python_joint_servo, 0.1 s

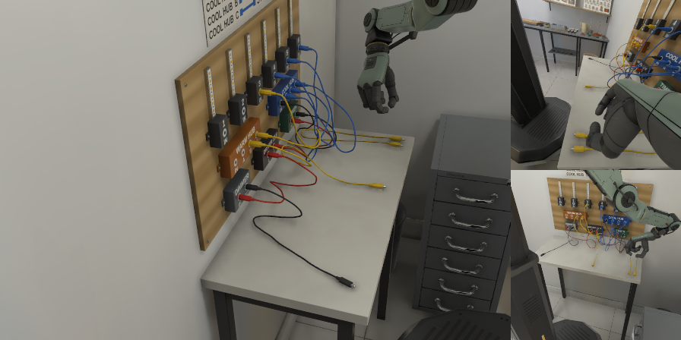R joints 28 36 34 20 -108 -115, 467 -160 106, -40 -3 -91, -7 100 0, 7, tips 22 37 128, 24 75 131, 8 52 89, -14 48 80. Torso joints 801. Base. Camera -223 1052 780, 61 -59 -53, -72 -69 -6
arm.servo_j([0.497, 0.627, 0.596, 0.358, -1.889, -2.004])
arm.gripper.move(0.007)
arm.move_thumb(0.022, 0.037, 0.128)
arm.move_index(0.024, 0.075, 0.131)
arm.move_middle(0.008, 0.052, 0.089)
arm.move_ring(-0.014, 0.048, 0.080)
torso.move(0.801)
base.move(0.000, 0.000, 0.000)

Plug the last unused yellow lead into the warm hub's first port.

arm.servo_j([0.497, 0.618, 0.623, 0.359, -1.904, -1.998])
arm.move_thumb(0.021, 0.037, 0.129)
arm.move_index(0.024, 0.076, 0.130)
arm.move_ring(-0.014, 0.048, 0.079)
torso.move(0.783)
